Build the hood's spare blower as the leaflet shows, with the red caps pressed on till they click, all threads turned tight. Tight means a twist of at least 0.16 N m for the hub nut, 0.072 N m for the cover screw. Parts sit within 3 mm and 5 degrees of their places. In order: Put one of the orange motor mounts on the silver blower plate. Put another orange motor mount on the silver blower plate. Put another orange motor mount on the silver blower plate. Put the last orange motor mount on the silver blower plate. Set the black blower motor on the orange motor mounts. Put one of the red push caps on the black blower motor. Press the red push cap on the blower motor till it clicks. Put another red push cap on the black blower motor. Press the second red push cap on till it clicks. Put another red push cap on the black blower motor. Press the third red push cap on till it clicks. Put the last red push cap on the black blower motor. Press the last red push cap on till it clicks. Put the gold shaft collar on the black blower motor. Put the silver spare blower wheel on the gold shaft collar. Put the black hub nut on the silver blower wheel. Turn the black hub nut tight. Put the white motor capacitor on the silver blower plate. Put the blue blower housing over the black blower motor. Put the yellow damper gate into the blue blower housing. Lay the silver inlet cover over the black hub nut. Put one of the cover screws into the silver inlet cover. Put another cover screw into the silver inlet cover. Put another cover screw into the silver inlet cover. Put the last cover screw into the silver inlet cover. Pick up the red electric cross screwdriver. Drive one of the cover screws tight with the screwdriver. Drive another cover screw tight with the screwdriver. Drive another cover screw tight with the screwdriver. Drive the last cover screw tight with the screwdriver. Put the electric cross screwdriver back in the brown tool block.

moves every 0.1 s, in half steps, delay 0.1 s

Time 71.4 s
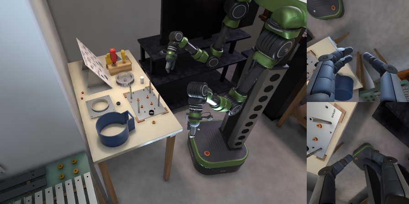C545 R528720554500600500545500589024t500479646i512520647m488520647e608712576 L547709406500600500490500401025t500522646i512480647m488480647e610708453

B549458526
B552456527
B555454529
B556453529
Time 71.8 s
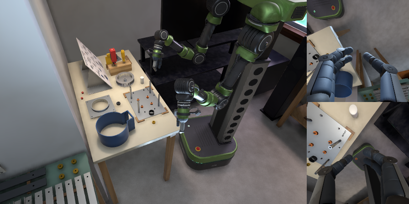C545 R504720559500600500539500592024t500479646i512520647m488520647e582712587 L534709412500600500497500400025t500522646i512480647m488480647e593708464

B556453529
B554454528
B552455528
B549458526
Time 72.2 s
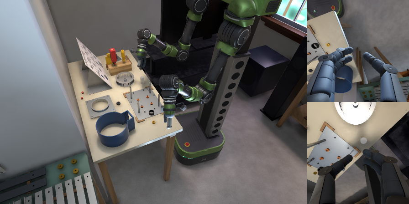C545 R476720562500600500531500595024t500479646i512520647m488520647e552712597 L518709419500600500505500400025t500522646i512480647m488480647e573708475

B545462524
B540466521
B534471518
B528476514
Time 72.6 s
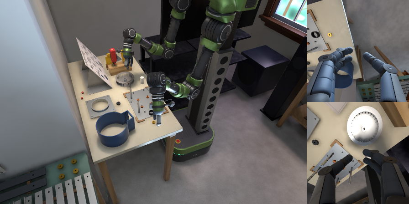C545 R453720564500600500524500597024t500479646i512520647m488520647e526713603 L505709423500600500512500401025t500522646i512480647m488480647e556708483

B521482511
B513488507
hold
hold
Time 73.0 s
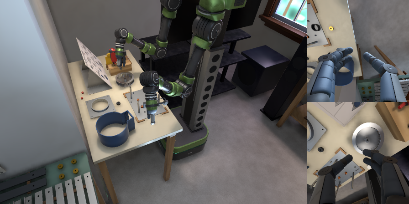C545 R441720563500600500521500598024t500479646i512520647m488520647e514713605 L498709425500600500516500401025t500522646i512480647m488480647e547708487

hold
hold
hold
hold
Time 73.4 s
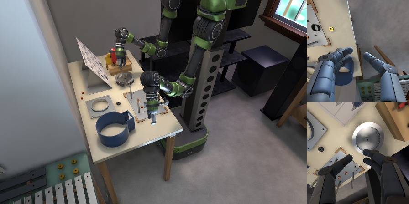C545 R442720563500600500521500598024t500479646i512520647m488520647e514713605 L499709425500600500516500401025t500522646i512480647m488480647e547708487

hold
hold
hold
hold
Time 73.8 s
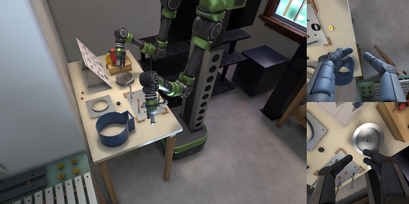C545 R441720563500600500521500598024t500479646i512520647m488520647e513713605 L498709425500600500516500401025t500522646i512480647m488480647e547708487

hold
hold
R498494512500502500500t500497500i500503500m500503500
R493484525500506500500t500489500i500512500m500512500
